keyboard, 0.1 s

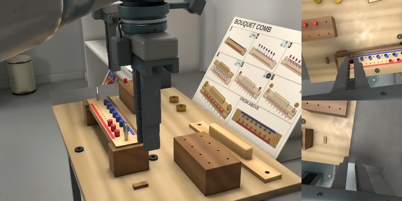R -12 257 522, 0 100 0, 35 0 -94, 18. L -102 255 944, 0 100 1, 35 1 -94, 11. Camera 441, -1 35 94, 100 3 0

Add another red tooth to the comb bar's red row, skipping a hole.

L> a3 f2 s25 x11
